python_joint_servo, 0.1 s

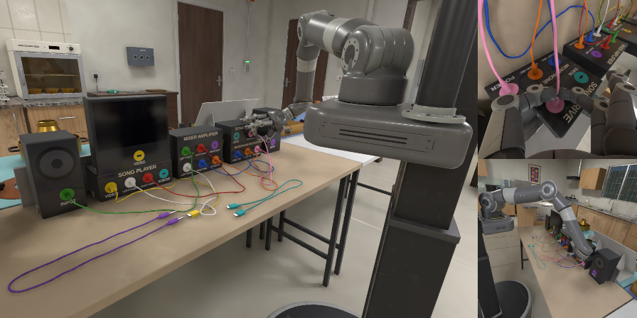R joints 50 69 -15 76 -79 -90 37, 558 -404 128, 63 52 -57, 13 65 74, 0, tips 0 -12 156, 30 98 176, 0 8 158, -30 98 176. Torso joints 868. Base. Camera -7 718 437, 47 -82 -32, -86 -51 4
arm.servo_j([0.869, 1.210, -0.264, 1.326, -1.378, -1.572, 0.648])
arm.gripper.move(0.000)
arm.move_thumb(0.000, -0.012, 0.156)
arm.move_index(0.030, 0.098, 0.176)
arm.move_middle(0.000, 0.008, 0.158)
arm.move_ring(-0.030, 0.098, 0.176)
torso.move(0.868)
base.move(0.000, 0.000, 0.000)

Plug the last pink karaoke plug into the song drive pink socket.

arm.servo_j([0.869, 1.208, -0.265, 1.327, -1.379, -1.571, 0.649])
arm.move_thumb(0.000, -0.008, 0.152)
arm.move_index(0.030, 0.111, 0.168)
arm.move_middle(0.000, -0.003, 0.149)
arm.move_ring(-0.030, 0.110, 0.169)
